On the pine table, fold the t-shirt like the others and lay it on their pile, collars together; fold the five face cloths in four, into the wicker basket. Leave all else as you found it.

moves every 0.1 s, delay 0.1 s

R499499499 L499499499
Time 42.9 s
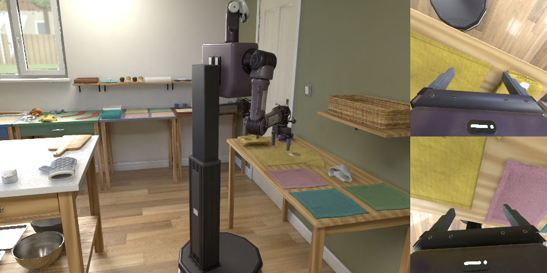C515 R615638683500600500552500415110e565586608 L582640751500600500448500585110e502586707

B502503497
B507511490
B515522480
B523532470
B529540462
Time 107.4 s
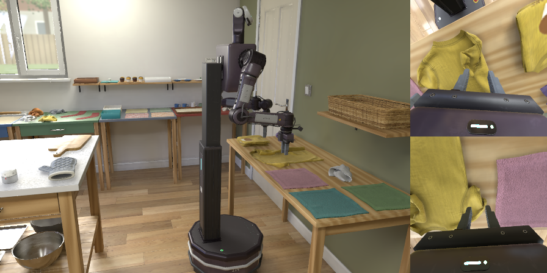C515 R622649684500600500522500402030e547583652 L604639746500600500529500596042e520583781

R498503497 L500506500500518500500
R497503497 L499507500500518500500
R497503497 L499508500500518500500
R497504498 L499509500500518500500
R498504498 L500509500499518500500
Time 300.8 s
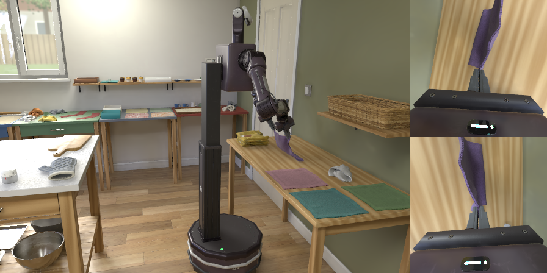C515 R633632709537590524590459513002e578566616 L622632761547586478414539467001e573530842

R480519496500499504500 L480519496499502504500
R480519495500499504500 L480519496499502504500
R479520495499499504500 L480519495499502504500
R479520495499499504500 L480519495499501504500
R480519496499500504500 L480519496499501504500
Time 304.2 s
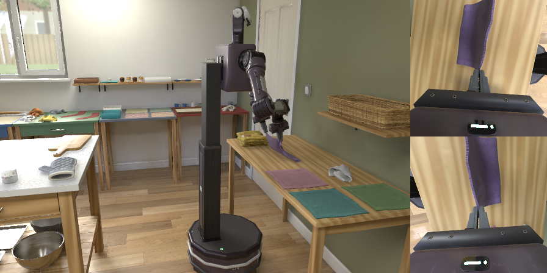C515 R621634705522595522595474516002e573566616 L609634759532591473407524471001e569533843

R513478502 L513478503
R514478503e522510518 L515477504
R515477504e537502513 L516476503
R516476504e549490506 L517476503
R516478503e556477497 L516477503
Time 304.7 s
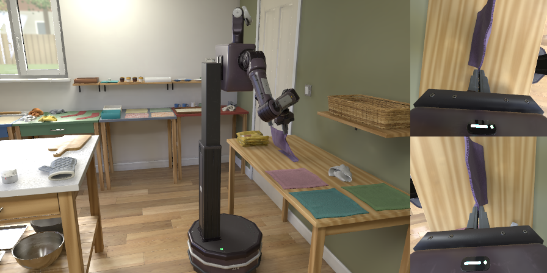C515 R629621707522595522595474516002e582571624 L617622761532591473407524471001e570526844

R514481502e552470494 L514480503
R510485501e537474496 L510484502
R505489500e524481498 L505489501
R495495499499499502500e516487498 L496496499500501502500
R487501497499499505500e510489498 L487502497499502504500
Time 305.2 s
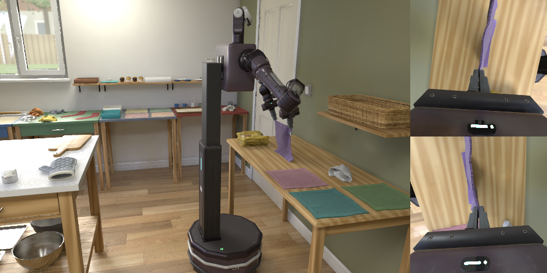C515 R635613708521595522596475516002e605559622 L623613762531591473407524471001e572521845

R480506496499499506500e505490495 L480507495499502505500
R476510495499499506500e503491493 L475510494499502505500
R476512495499499504500e501492493 L476512495499501504500
R479513495e499493492 L479513496
R481515496500500502500e495497493 L481515496500501502500
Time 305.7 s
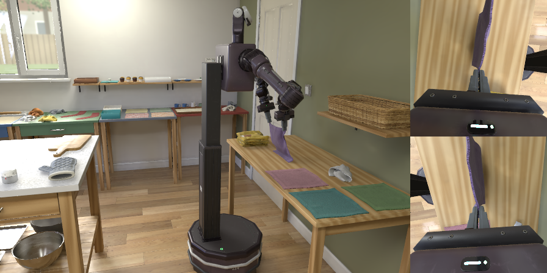C515 R624618706513597520597484518002e607553619 L613618760523593470405515473001e571523845

R482516496500500502500 L482516496
R483517496500499502500 L483517496500501501500
R483517496 L483517496499500501500
R484517496500500501500 L484517497499500502500
R484517496499500502500 L485518497500501502500
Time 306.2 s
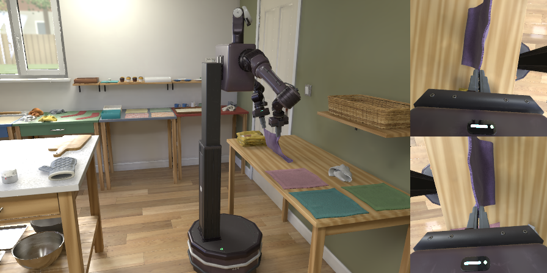C515 R615628704510598520597486519002e602553615 L603627757521593470404513474001e569528844

R486518497 L485518497
R486519497500500502500 L486518497499501501500
R486519497500500502500 L486519498499500502500
R486519497500499502500 L486519497500500502500
R487519497 L486519497500501501500
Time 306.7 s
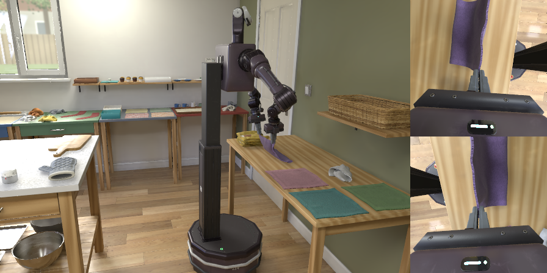C515 R608638702506598519598490519002e598554613 L596638756517593469404509475001e569534843

R486519496500500502500 L487519497500501501500
R486519497 L487519497
R487519498 L487519497e504509495
R488518497 L487518498
R489516497 L488516498
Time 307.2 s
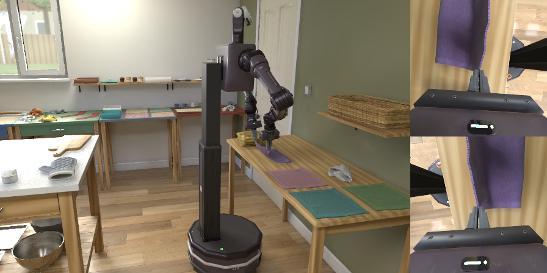C515 R601649700504598519598492519002e594556613 L589649754516594469403508476001e570540840

R491512498 L491512498
R493508499 L494508499
R497504499 L497504499
hold
hold
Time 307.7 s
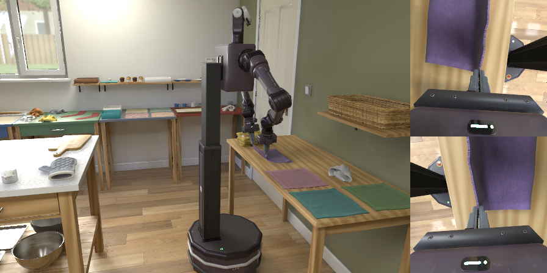C515 R598654700504598519598492519002e592557613 L586654754516594469403508476001e570543838

hold
R500495500 L501495501
R503491501 L503490502
R506485502500500499500 L506484502
R508479503 L508480502
R509476503 L509476503
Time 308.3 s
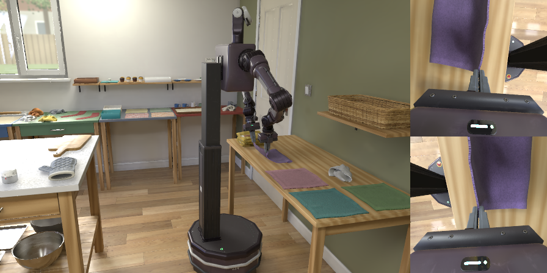C515 R600650700505598519598491519002e593556612 L588650754516594469403509476001e569541840

R509475504 L509475503
R509474504 L509474503
R508473503 L508474503500500499500
R507474502500500500500 L508473502
R507474502 L508473502
